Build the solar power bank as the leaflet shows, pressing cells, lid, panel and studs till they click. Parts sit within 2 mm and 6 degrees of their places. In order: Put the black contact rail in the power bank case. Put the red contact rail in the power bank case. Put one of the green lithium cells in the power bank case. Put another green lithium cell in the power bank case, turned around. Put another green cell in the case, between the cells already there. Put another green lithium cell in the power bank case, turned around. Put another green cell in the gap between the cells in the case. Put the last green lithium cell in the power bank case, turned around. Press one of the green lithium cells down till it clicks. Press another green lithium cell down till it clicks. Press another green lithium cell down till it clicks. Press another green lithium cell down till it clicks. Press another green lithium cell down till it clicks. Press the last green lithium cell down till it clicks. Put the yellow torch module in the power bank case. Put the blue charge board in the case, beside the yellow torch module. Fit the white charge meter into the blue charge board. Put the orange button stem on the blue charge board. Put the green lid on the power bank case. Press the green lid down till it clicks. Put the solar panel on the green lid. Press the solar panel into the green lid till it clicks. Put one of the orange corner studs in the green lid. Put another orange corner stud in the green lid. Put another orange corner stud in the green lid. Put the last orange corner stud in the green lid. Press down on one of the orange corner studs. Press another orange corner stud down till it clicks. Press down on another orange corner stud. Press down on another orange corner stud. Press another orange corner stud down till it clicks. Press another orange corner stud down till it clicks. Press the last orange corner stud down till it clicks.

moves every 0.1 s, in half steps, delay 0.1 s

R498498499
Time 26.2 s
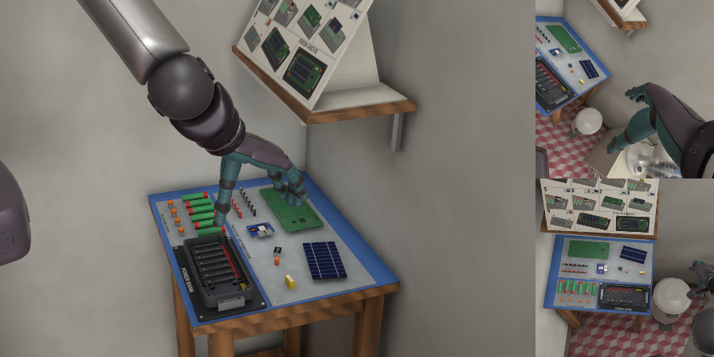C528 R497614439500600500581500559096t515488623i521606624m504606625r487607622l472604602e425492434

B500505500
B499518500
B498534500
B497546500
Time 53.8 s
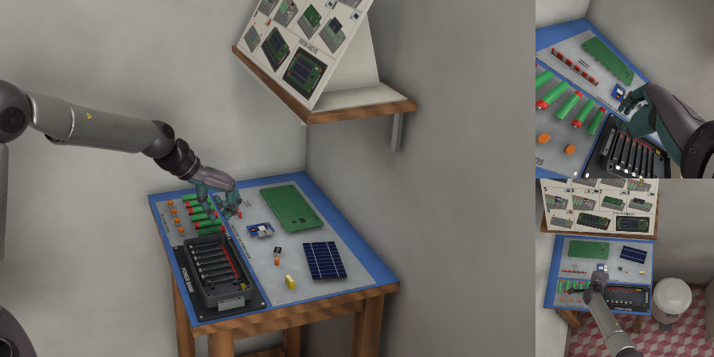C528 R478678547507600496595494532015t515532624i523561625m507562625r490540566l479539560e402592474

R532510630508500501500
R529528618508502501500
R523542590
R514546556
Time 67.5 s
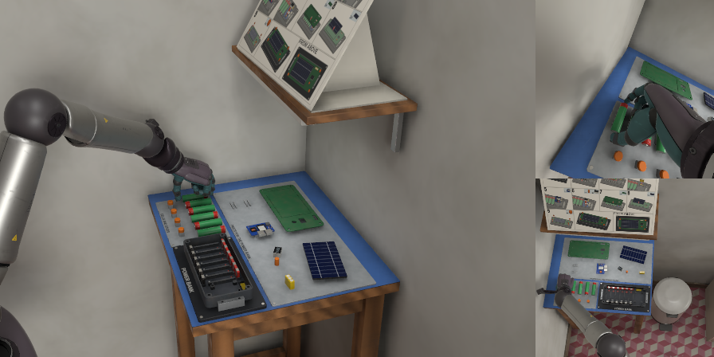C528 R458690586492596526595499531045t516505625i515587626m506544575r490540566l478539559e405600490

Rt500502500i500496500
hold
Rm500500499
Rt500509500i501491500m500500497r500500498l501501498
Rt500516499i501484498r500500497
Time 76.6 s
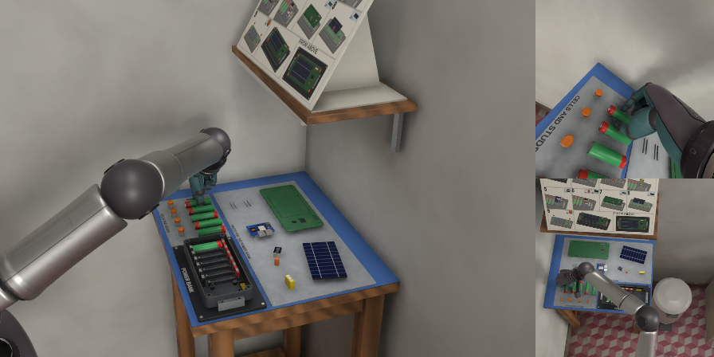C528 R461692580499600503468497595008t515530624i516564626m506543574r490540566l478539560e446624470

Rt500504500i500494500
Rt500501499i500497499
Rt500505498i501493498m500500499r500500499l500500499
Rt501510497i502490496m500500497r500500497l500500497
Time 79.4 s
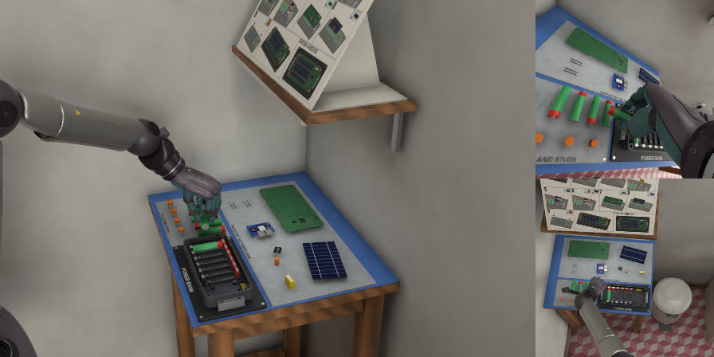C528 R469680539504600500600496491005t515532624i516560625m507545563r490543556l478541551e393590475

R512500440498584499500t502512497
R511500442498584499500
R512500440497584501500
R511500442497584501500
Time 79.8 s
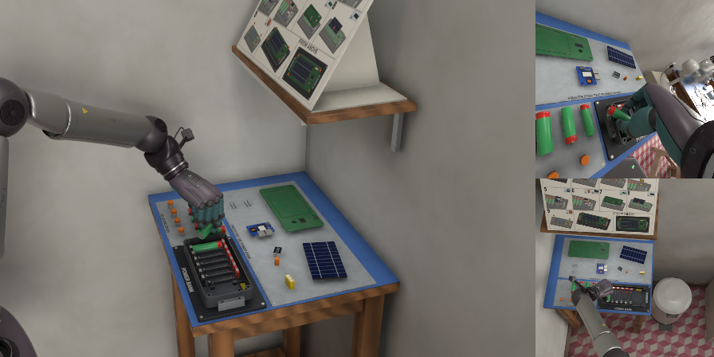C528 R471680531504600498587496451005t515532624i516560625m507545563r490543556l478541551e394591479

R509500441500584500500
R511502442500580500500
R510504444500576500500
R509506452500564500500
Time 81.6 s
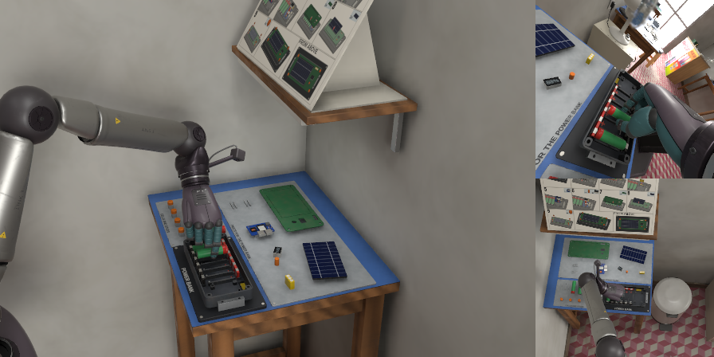C528 R474685516501600496530496405005t516532624i516560625m507545563r490543556l478541551e402599490

R499510497
hold
hold
hold
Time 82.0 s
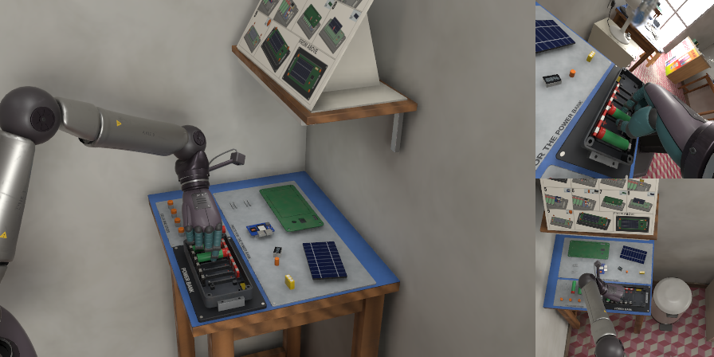C528 R474687516501600496530496405005t516532624i516560625m507545563r490543556l478541551e402599490

R501500498
hold
hold
hold
Rt501509497i501492498
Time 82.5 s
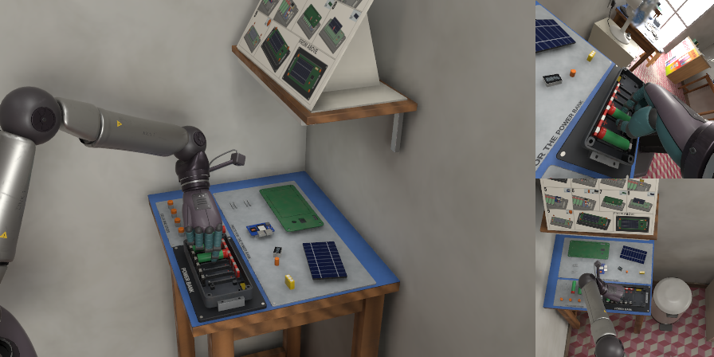C528 R474687516501600496530496405005t516532624i516560625m507545563r490543556l478541551e402599490

Rt500503499i500497499
Rt500499500i500501500
Rt500497500i500503500
Rt500496500i500503500
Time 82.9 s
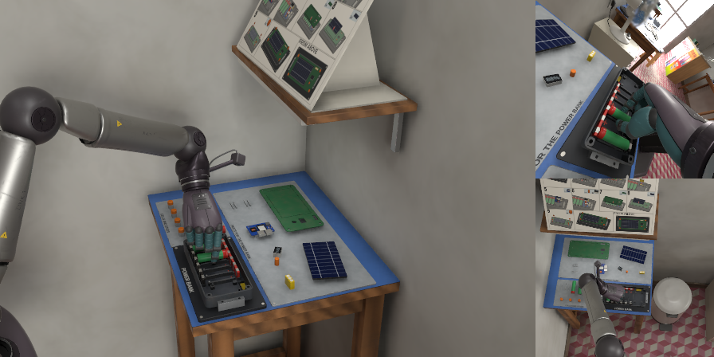C528 R474687516501600496530496405008t515531625i516563626m507545563r490543556l478541551e402599490

hold
Rm500500502r500499502l501498502
Ri500501500m500499507r500498506l500498505
Rm500499505r500499505l500499504
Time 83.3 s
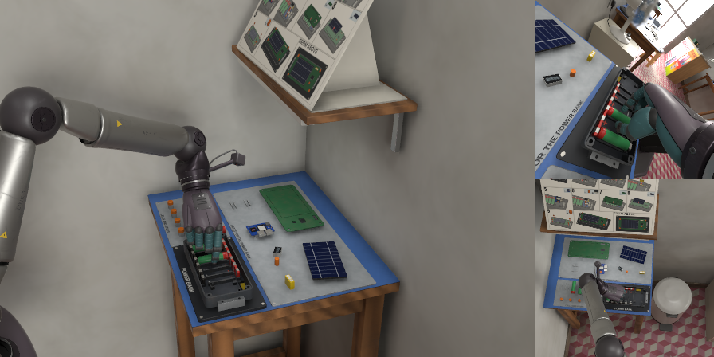C528 R474687516501600496530496405012t515528624i515565626m507544565r490541558l479540553e402599490

R499494497m500498505r500499503l500500503
R499490497m500498504r500500502
R499478497r500500502l500500502
R499470497m500500502r500500502
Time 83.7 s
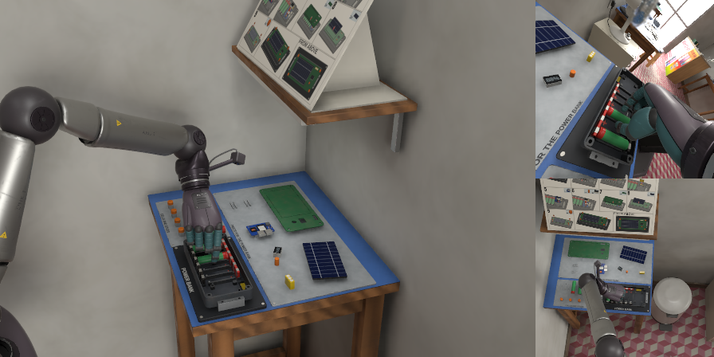C528 R474686516501600496530496405011t515528624i516565626m507542571r490541562l478540556e402599490

R499468497m500501502r500500502l500500502
R499474497r500500502
R501484498r500500502l501500501
Rm500501501l501500501
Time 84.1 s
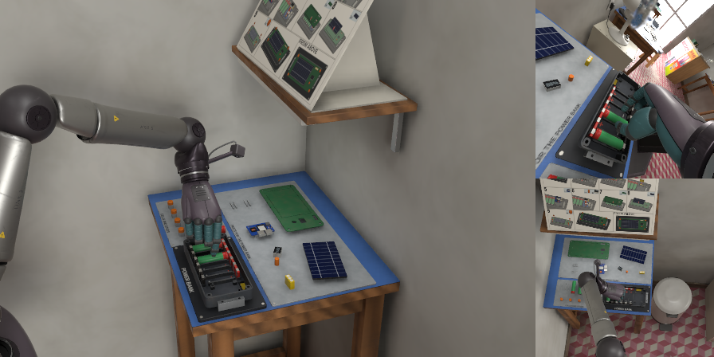C528 R474682516501600496530496405011t515528624i516565626m507542573r490541565l478539558e401598489

hold
R499498497
hold
R499498497
R498498504500492500500t500489500i500512500
R496498516502482501500t500477500i500524500
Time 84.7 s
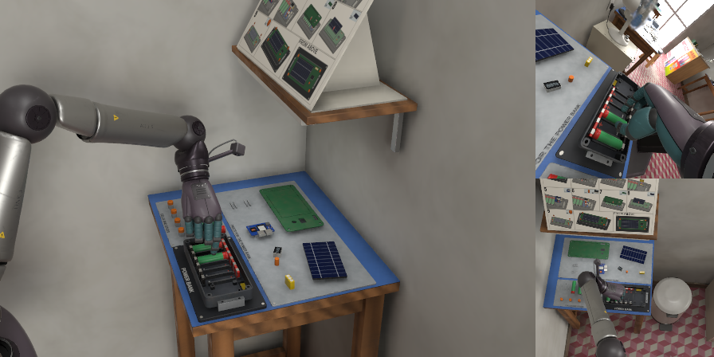C528 R474681516501600496531496405016t515525625i516568626m507543574r490541566l479539559e401598489

R492498536502464501500t500477500i500523500
R490498556502444501500
R487498573503428499500e483486484
R484498580503420499500
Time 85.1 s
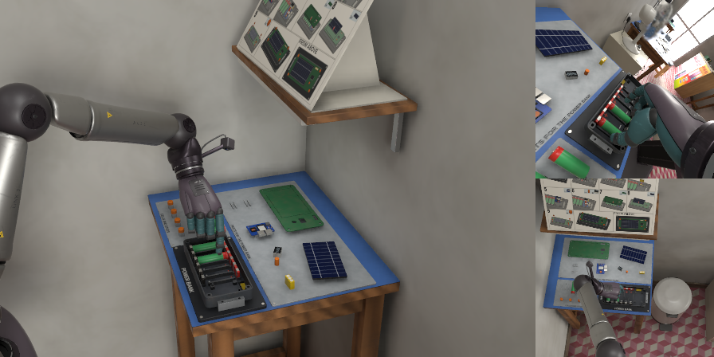C528 R472681524501600497555497417049t515503625i515591626m507543574r490541566l479539559e399596487

R483500584502416501500
R483498584502414501500
R484498584502414501500
R484498584503416499500
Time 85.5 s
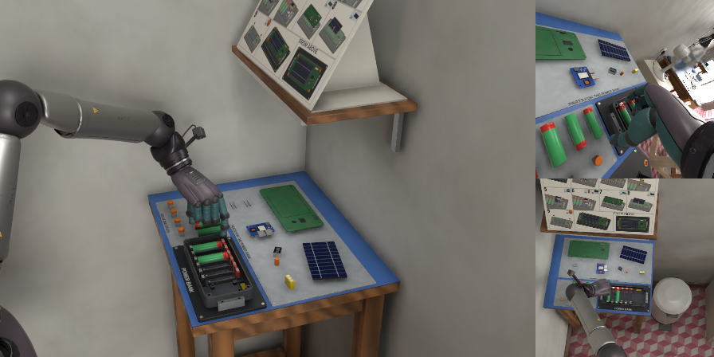C528 R470681537502600498584498446050t515502624i515591626m507543574r490541566l479539559e397595485

R484498584503416499500
R484500584502416501500
R485504583502416501500
R484510580502420501500
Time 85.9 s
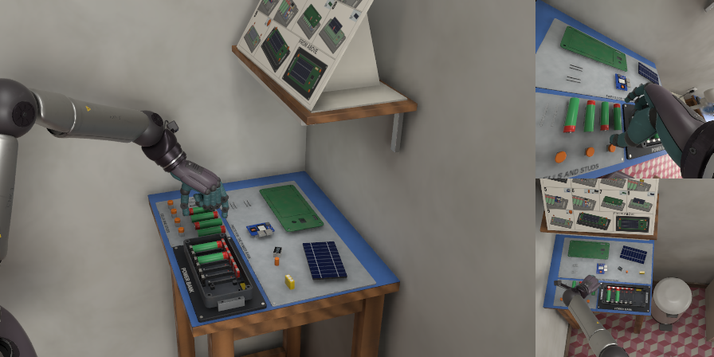C528 R467682553502600499600498498050t515502625i515591626m507543574r490541566l479539559e396593482

R488518566502432501500
R492528546502452501500
R496528526502472501500
hold
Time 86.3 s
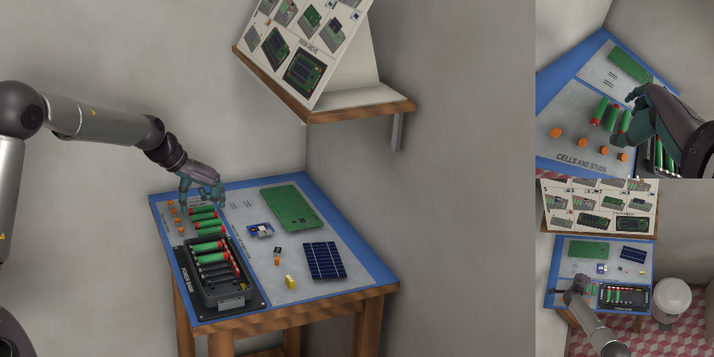C528 R466686562501600500596499529050t515502625i515591626m507543574r490541566l479539559e400594483

hold
hold
hold
R502506496
R501514498
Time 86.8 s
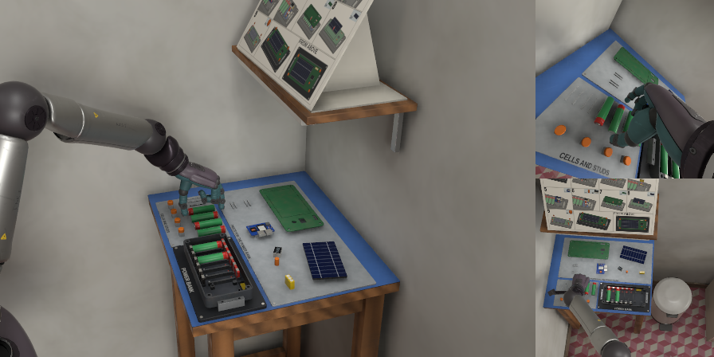C528 R466687563501600501595499531050t515502625i515591626m507543574r490541566l479539559e400595483

R501520498
R501518498
R501512498
hold
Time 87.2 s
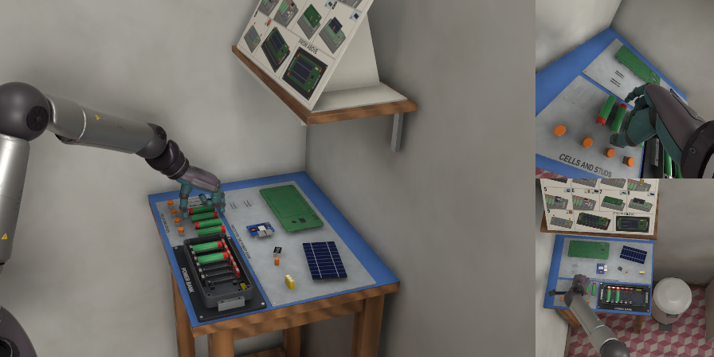C528 R466690563501600500595499531050t515502625i515591626m507543574r490541566l479539559e400595484

hold
hold
R499498497t500505500i500496500
hold
Ri500496500
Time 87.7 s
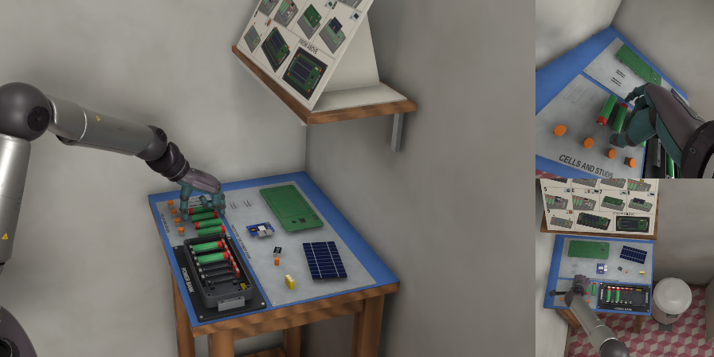C528 R466690563501600501595499531049t515503625i516590626m507543574r490541566l479539559e401596484

Rt500504500i500496500
Rt500504500i500496500
Rt500504500i500496500
hold
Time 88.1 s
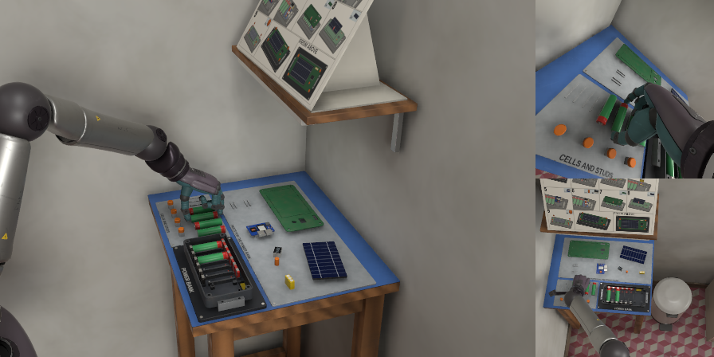C528 R466690563501600501595499531041t515508624i516585626m507543574r490541566l479539559e400596484

Rt500510500i500490500m500500498r500500498l500500498
Rt501516499i501484499m500500497r500500497
Rt501517499i501483499m500500497l501500497
Rt500518498i501483498m500500497r500500497
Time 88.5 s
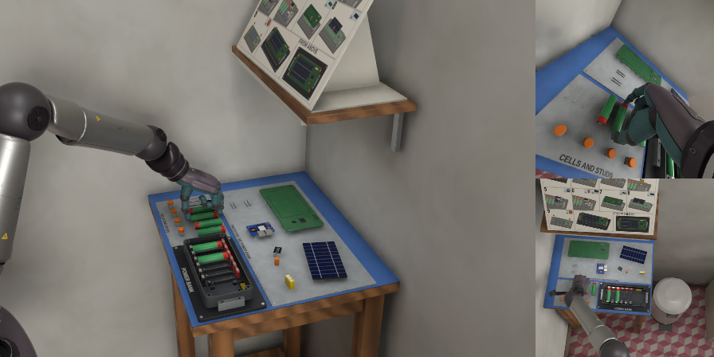C528 R466690563501600501595499531039t515510625i515584626m507543571r490541563l479539557e400595484

R499496497i501482498m500500497r500500497l501501498
R499488497t501518498m500500497l500500498
R500468496m500500497r500500497l500500498
R503448488
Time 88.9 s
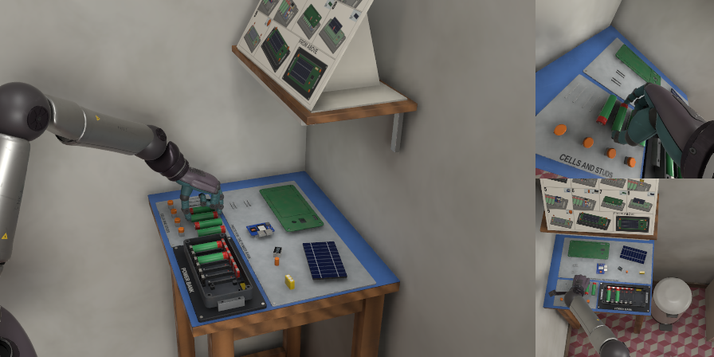C528 R466689563501600500595499531039t515510624i515583626m507543568r490541560l479540554e400595484

R505440461m500500497r500501497l500501498
R510444428
R514460400
R519476382m500501498r499501499l500501499
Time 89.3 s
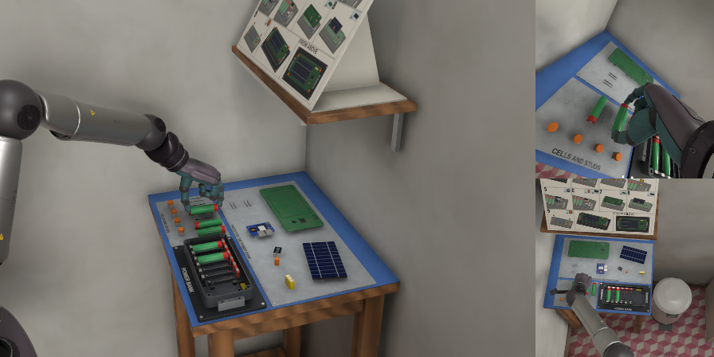C528 R467682558501600501595499531039t515510624i515583626m507543565r490541557l479541552e398592478

R521490372
R520496370
R517500375
R515504385
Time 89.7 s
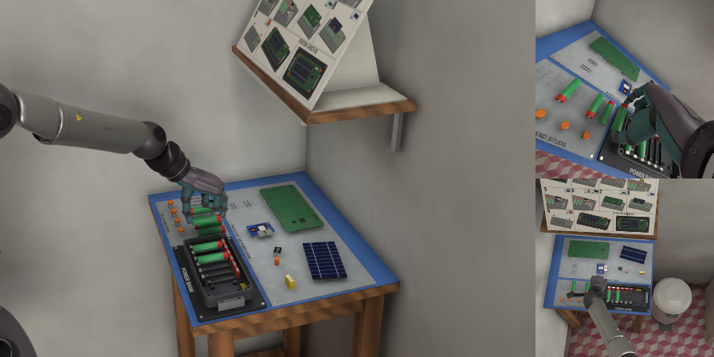C528 R470679538501600501595499531039t515510624i515583626m507544563r490542557l478542551e393587466

R513508412
R507512440498500499500
R504510469
hold
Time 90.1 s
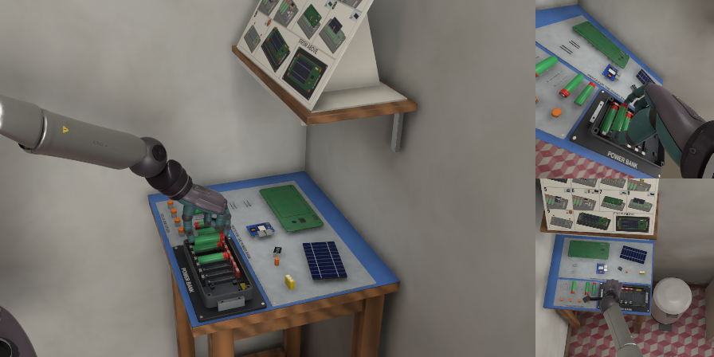C528 R472680522501600501595499531039t515510624i515583626m507544563r490542557l478542551e389585458

R500500494
hold
hold
hold
R499506497
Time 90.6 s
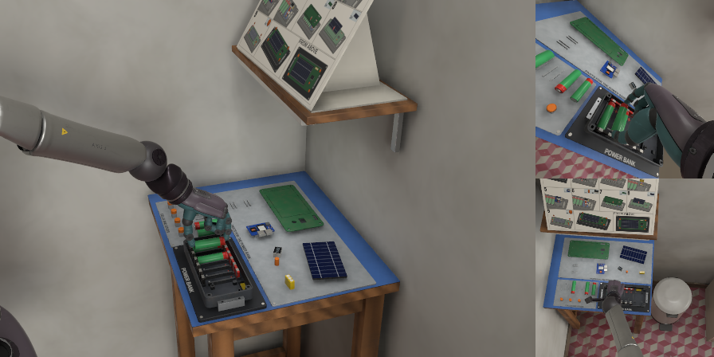C528 R472681521501600500595499531039t515510624i515583626m507544563r490542557l478542551e389585458

R499514497501498498500
R499520497
R498520499
Rt500517498m500501500r500501499l500500499
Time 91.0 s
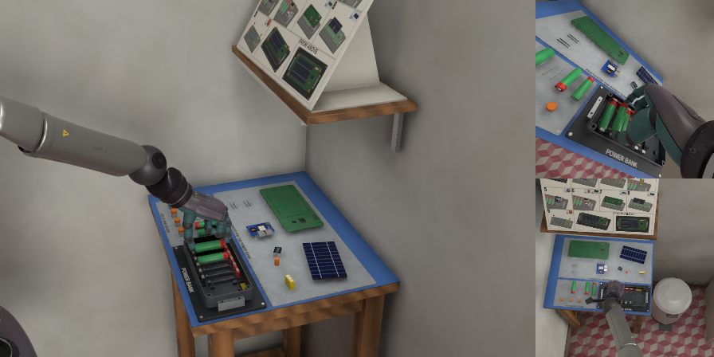C528 R472684521502600500595498532039t515510624i515583626m507544563r490542557l478542551e390586459

hold
hold
hold
Rt500509500i501491500
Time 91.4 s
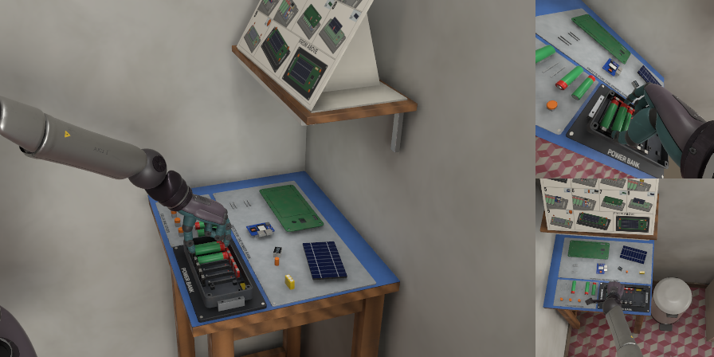C528 R472685521502600500595498532040t515510624i515583626m507545563r490543556l478542551e390586460

Rt501500500i500499500
Rt500498500i500502500
Rt500496500i500504500
Rt500497500
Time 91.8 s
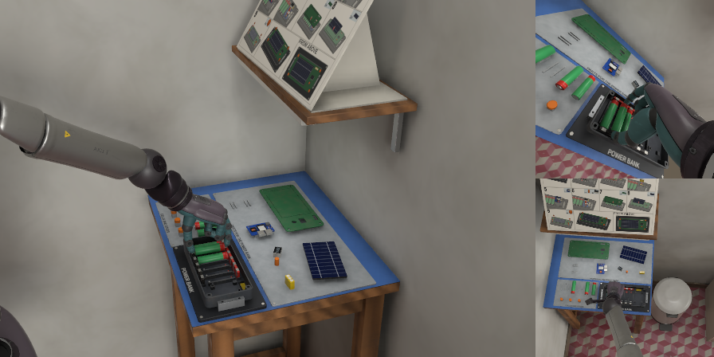C528 R472684521502600500595498532042t515508624i515586626m507545563r490543556l478542551e390586460

R499500497
R499498497t500497500
R499494497
R499486497t500496500
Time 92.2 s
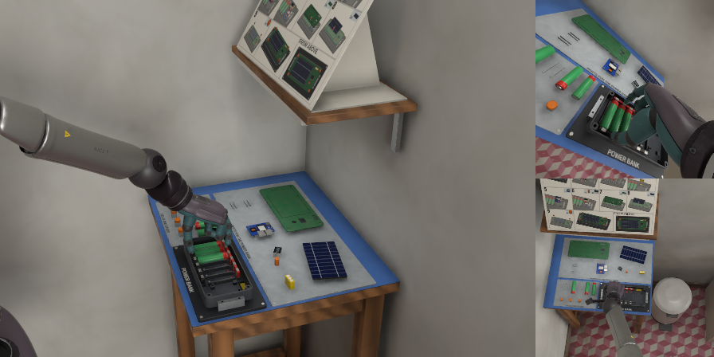C528 R472684521502600500595498532044t515507625i515587626m507545563r490543556l478542551e390586460

R499480497
R499480497t500496500
R499486497t500499500m500499504r500499502l500500502
Rt500501500m500499506r500498506l500499503
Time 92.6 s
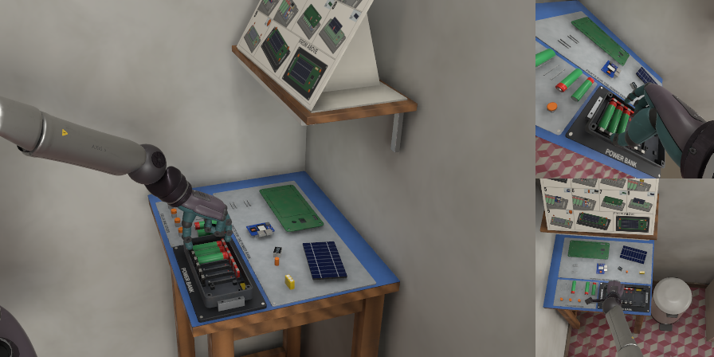C528 R472682521502600500595498532048t515503625i515588626m507545564r490543556l478542551e389585458

Rm500500506r500499505l501498506
Rm500500506l501499504
Rt500501500m499499505r500500502
R500498500502498501500t500505500i500496500m499499504r500499505l501499504
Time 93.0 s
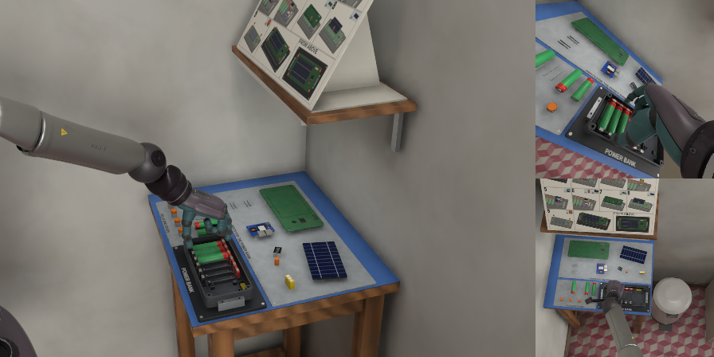C528 R472681521502600500595498532046t515505625i515588626m506544572r490541562l478540556e389585458

R497498512502488501500t500511500i500490500
R496498526500474500500t500511500i500490500m500500501
R490498550500454500500t500510500i500490500
R486498570500436500500t500509500i500488500
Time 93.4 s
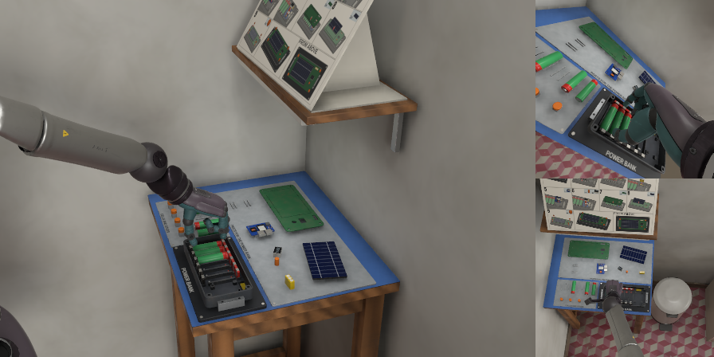C528 R472681524502600500592498540031t515515625i515578626m506543574r490540566l479539560e390585458

R485500583500424500500t500509500i500488500
R485498589503418499500t500509500i500493500e586520480
R484498591503416499500t500502499i500494498l500500499
R482496590504414500500t501508498i501490497m500500498r500500498l500501498
